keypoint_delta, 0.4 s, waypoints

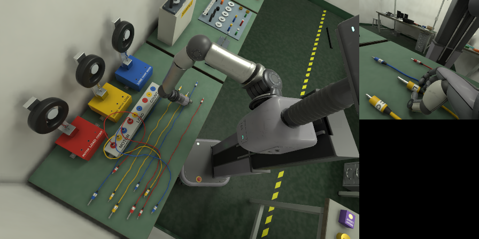R 185 892 481, 23 86 45, 89 -1 -45, 13, tips 14 21 91, 14 57 91, 5 37 62, -8 34 55. Base. Camera 891, 16 92 36, 99 -17 0

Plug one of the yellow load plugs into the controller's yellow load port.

R501502502503499497494500502t500505500i500500501m500500500r500500500 B500500500
